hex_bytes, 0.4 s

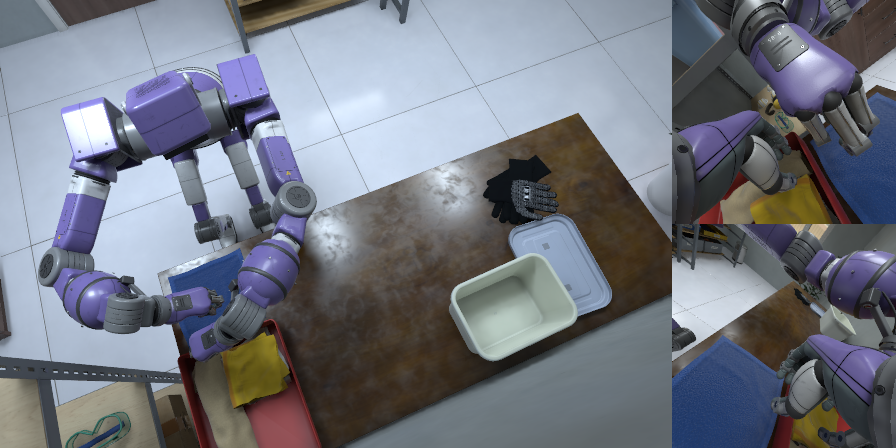R -324 1067 186, 4 100 -4, 93 -3 37, 28, tips 15 25 124, 23 68 125, 6 68 125, -10 40 66. L -288 1068 99, 0 100 -5, 93 2 37, 28, tips 15 -26 124, 23 -68 125, 6 -68 125, -10 -41 66. Base. Camera 1200, 0 94 35, 100 0 0

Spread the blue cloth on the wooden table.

800800800800800800B50800800800800800800800800800800800800800800800800800800B618008008008008008008008008008008008003FB79E7FB
